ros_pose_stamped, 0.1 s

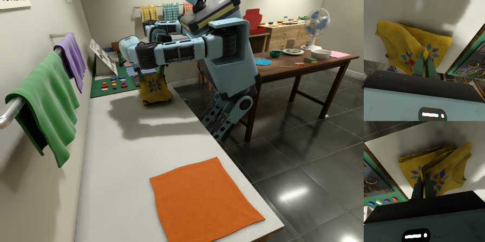R 333 -92 921, 21 3 -98, -17 99 0, 7. L 454 -68 920, -22 -3 -98, 16 -99 -1, 8. Base. Camera 375 1073 1349, -11 -82 -56, -98 17 -5
right_pose: {position: {x: 0.3331, y: -0.0918, z: 0.9207}, orientation: {x: -0.083, y: 0.991, z: 0.008, w: 0.105}}
right_gripper: {position: 0.0066}
left_pose: {position: {x: 0.4538, y: -0.0683, z: 0.9202}, orientation: {x: 0.991, y: 0.081, z: -0.110, w: 0.005}}
left_gripper: {position: 0.0075}
base: {forward: 0.0000, left: 0.0000, turn_left: 0.000}

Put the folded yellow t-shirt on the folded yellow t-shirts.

right_pose: {position: {x: 0.3347, y: -0.1018, z: 0.9067}, orientation: {x: -0.082, y: 0.991, z: 0.007, w: 0.105}}
right_gripper: {position: 0.0047}
left_pose: {position: {x: 0.4554, y: -0.0783, z: 0.9062}, orientation: {x: 0.991, y: 0.080, z: -0.109, w: 0.005}}
left_gripper: {position: 0.0041}
base: {forward: 0.0000, left: -0.0001, turn_left: 0.000}
